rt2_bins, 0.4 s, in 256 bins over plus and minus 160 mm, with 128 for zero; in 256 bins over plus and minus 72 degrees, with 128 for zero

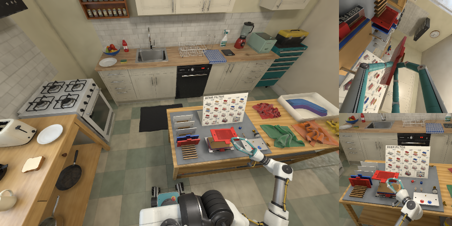R 387 -517 204, 74 67 2, 3 -7 100, 3, tips 0 -13 198, 4 4 197, -4 4 197. Base. Camera 89 -21 992, 60 -6 -79, -11 -99 -1

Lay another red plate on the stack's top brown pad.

0 127 123 120 128 124 128 182 128 128 128 128 128 127 128 128 128 128 128 128
